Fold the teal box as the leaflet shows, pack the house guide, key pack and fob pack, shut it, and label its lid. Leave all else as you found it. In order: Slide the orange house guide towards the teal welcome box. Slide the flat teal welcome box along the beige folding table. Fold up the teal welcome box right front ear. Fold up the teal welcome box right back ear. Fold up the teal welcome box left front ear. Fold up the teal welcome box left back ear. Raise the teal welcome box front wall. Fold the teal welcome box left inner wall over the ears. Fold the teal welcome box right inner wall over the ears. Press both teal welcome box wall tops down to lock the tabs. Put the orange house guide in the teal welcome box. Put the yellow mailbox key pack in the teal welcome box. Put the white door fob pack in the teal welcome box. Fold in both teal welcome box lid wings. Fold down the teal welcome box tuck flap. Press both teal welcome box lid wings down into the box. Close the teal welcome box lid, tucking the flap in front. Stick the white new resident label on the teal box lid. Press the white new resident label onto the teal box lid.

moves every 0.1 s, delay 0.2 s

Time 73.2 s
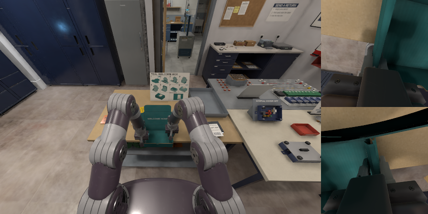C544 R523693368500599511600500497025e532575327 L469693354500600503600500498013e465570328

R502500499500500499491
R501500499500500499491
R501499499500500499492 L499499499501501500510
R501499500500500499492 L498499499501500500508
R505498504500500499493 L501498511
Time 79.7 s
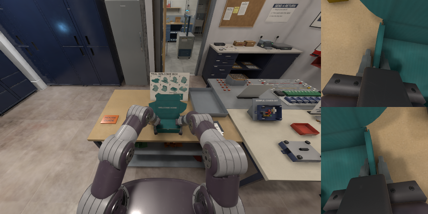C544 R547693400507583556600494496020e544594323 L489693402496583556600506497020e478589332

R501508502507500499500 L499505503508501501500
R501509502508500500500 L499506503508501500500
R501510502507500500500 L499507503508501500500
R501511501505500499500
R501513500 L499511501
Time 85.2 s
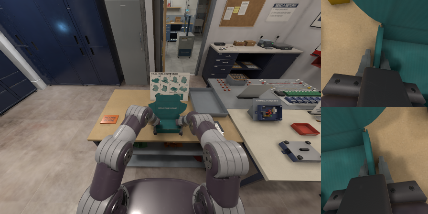C544 R547693399507583555600494496022e545593321 L488692401497583556600507496021e477588330

R502513499 L498511499
L498511499
hold
R502512499
hold
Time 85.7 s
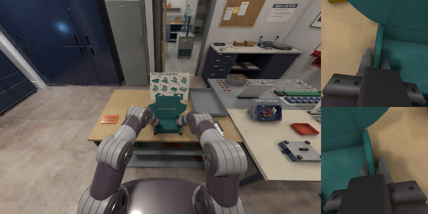C544 R547694400507583555600494496021e545593323 L489693402497583556600506496020e477589331

hold
L498511500
L498513499
hold
hold
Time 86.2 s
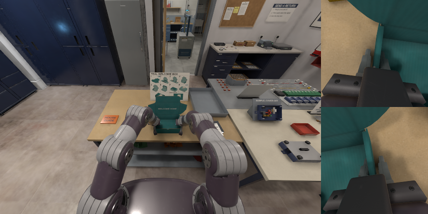C544 R547694400507584554600494496021e545593323 L489693401497583555600506496020e477589331

hold
R498501499501498499515 L499501497501498501516
R495492498500497499500 L500491494501497501500
R494490501 L501489498502498501500
hold
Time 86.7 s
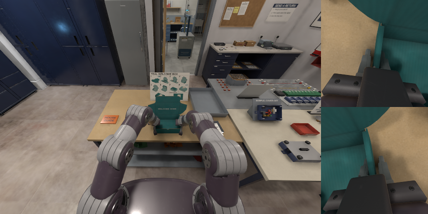C544 R546693398507584553600494497029e544592323 L488693400496585553600506497028e477588331

R499496499
hold
L500499499
hold
hold
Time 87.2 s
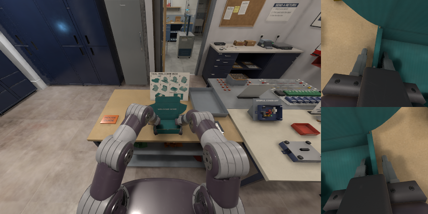C544 R545691398506584554600493499036e544590321 L488691399495584554600507499036e478586329

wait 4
L499500499
hold
hold
hold
R499493498497500500500 L499494496497499500500
R498486496494500500500 L499487494494499500500
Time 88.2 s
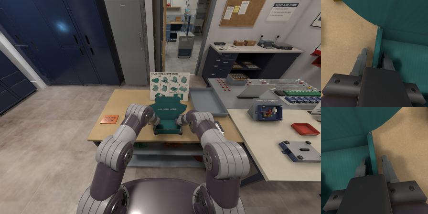C544 R545691398506584554600493499036e544590321 L488691399495584555600507499036e478586329

R497484494493500500500 L500484493493499500500
R498484493493500500500 L499485492493499500500
R499484494493500499500 L499485492493499500500
R500484495493500499500 L499485494493499499500
R500485495493500500500 L499485496493499499500
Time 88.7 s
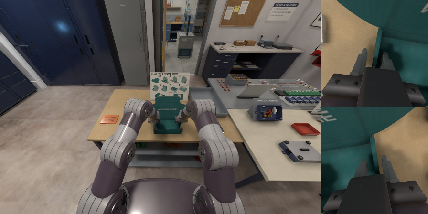C544 R544684396506589545600493500036e543578327 L488684396493589545600507500036e478579329

R499484496493500501500 L500485496493500499500
R499484496493500501500 L501484495493500499500
R499484496493500501500 L500484496493500499500
R497484496493501501500 L499485496492500499500
R480487493 L481488492494500499500
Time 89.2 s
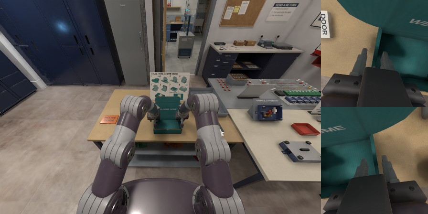C544 R544676394506594533600494500036e543571328 L488676394494594534600506500036e476573328

R459491489499500501463 L459491488498500499464
R446493485501500501500 L444493484499500499500
R443494484501501501500 L441493483499501499500
R443494484501501502500 L441494483
R445495485501500502500 L442494485500500499500
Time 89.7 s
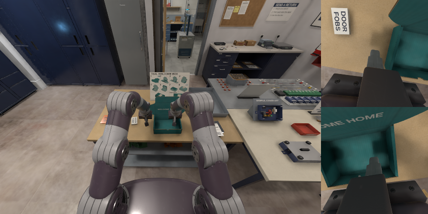C544 R527671389504596529600495500000e536567324 L471671389497596527600504500000e467567325

R445495485502500502500 L443494485500500499500
R444494485 L443494484
R445494485501500501500 L443493483499501500500
R445494485501500502500 L442493483
R445494484501501502500 L442493484499501500500
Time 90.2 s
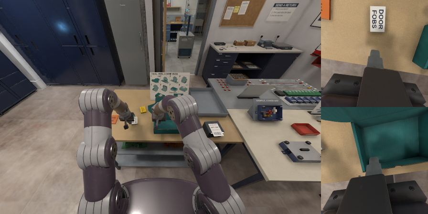C544 R498668383503595532600497498000e521567319 L441668382499596527600501499000e449560321

R446494484501501502500 L444494485
R446494485502500502500 L462496489
R448495485 L485498494500500500500
R465496489
hold
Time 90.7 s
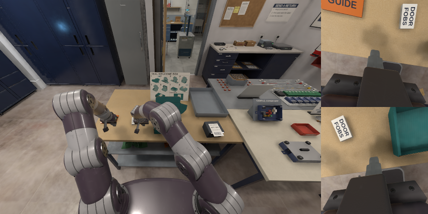C544 R469666376502594534600499497000e506571313 L416666376501596526600500497000e434559316

R500499499
hold
hold
hold
hold
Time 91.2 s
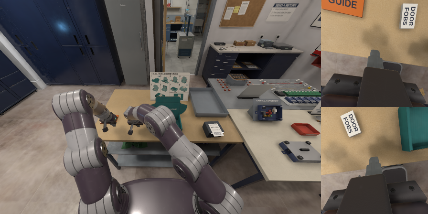C544 R462665374501594534600500498000e501574311 L416666376501596526600500497000e433559316

R502499500 L502498499
hold
hold
hold
hold
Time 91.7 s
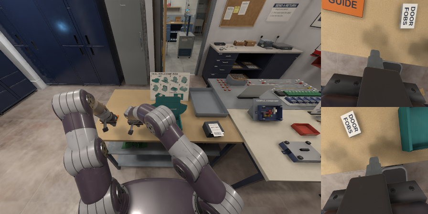C544 R463665374501594534600500498000e502574311 L416666376501596526600500497000e433559316

B503504500
B508513500
B515524499
B521533499
B527542499
L498501501 B531549499
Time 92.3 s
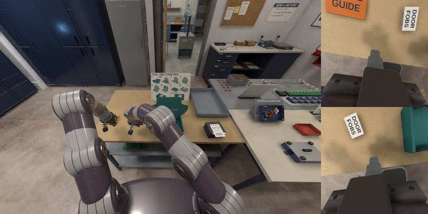C544 R462665375501594534600500498000e498574313 L415665376500596527600500497000e430559319

B534553499
B535555499
B536555499
B534552499
B531547500
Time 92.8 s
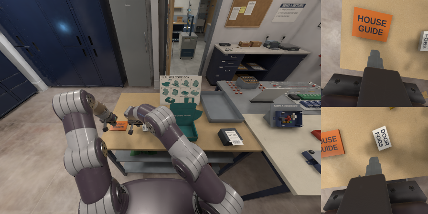C544 R462665375501594534600500498000e501574311 L416666376501596526600500497000e433559316

B526541500
B520532499
B514522499
B507512500
hold
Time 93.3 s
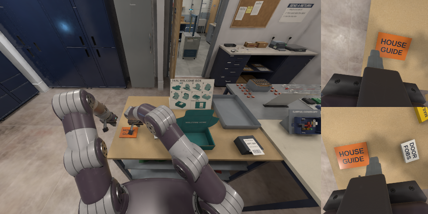C544 R463665374501594534600500498000e503573310 L417666375501597526600500497000e435558315

hold
hold
hold
hold
hold
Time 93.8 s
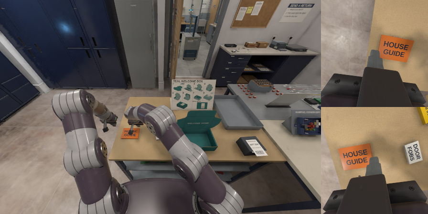C544 R463665374501594534600500498000e501573311 L416665376501596526600500497000e433558317

hold
hold
hold
hold
R502518498498500500500 L503517498
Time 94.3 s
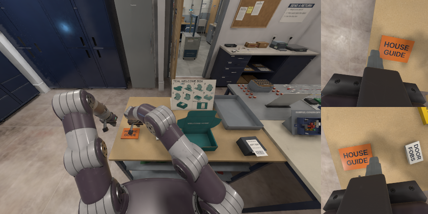C544 R463665374501594534600500498000e502574311 L416666376501596526600500497000e433559316

R503536497495500500500 L505535497
R504545497494500500500 L506544496
R504542496495501501500 L506541496
R503526496497501501500 L504525496
hold
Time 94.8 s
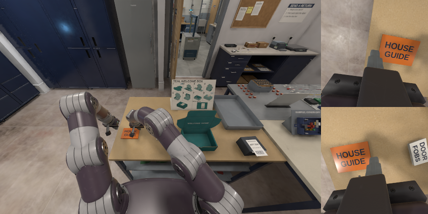C544 R463678374501596529600499497000e500581315 L418678375501597526600500497000e432565322

L501498498500500500500
hold
hold
hold
hold
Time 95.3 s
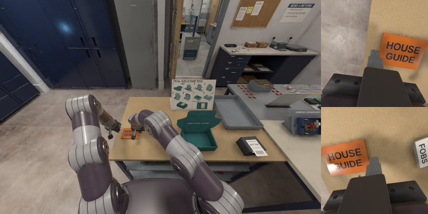C544 R464684373501597526600500497000e499585317 L418684374501597526600500497000e431569324

L502499499
hold
L502499499
hold
hold
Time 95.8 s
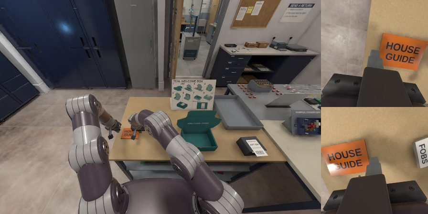C544 R464684373501597526600500497000e499585316 L419684374501597526600500497000e431569324

R499516505 L501515503
R498530509 L501530506
R498529508 L501529504
R499517503 L501517501
R498507499 L504506498
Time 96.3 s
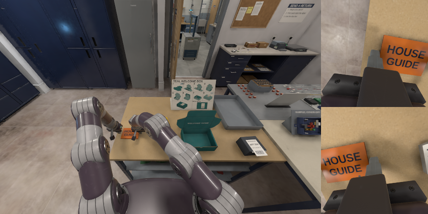C544 R463691375501597526600500497000e498592319 L419691376501597526600500497000e430575328

R495501498 L508500498
R493500498 L509500499
R493497499 L508497500
R495483500 L506484500
R497468499500499501500 L508469498
